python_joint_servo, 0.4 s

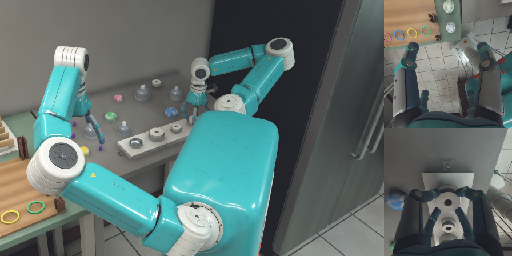R joints 81 134 -95 136 -80 69 97, 216 -507 48, 0 0 -100, -14 99 0, 45, tips 0 -28 123, 28 0 123, 0 29 124, -30 0 123. L joints 117 42 -67 85 -62 107 -15, 412 76 301, 0 0 -100, 0 -100 0, 126, tips 0 73 123, 73 0 123, 0 -73 123, -73 0 123. Torso joints 360. Base. Camera -78 954 1023, 17 -81 -57, -96 -27 10
right.servo_j([1.408, 2.336, -1.659, 2.366, -1.404, 1.208, 1.697])
right.gripper.move(0.045)
right.move_thumb(0.000, -0.028, 0.123)
right.move_index(0.028, 0.000, 0.123)
right.move_middle(0.000, 0.029, 0.124)
right.move_ring(-0.030, 0.000, 0.123)
left.servo_j([2.049, 0.732, -1.161, 1.488, -1.078, 1.864, -0.254])
left.gripper.move(0.126)
left.move_thumb(0.000, 0.073, 0.123)
left.move_index(0.073, 0.000, 0.123)
left.move_middle(0.000, -0.073, 0.123)
left.move_ring(-0.073, 0.000, 0.123)
torso.move(0.360)
base.move(0.000, 0.000, 0.000)

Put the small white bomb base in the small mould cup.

right.servo_j([1.431, 2.319, -1.571, 2.235, -1.309, 1.317, 1.600])
right.gripper.move(0.063)
right.move_thumb(0.000, -0.038, 0.123)
right.move_index(0.039, 0.000, 0.123)
right.move_middle(0.000, 0.039, 0.124)
right.move_ring(-0.038, 0.000, 0.123)
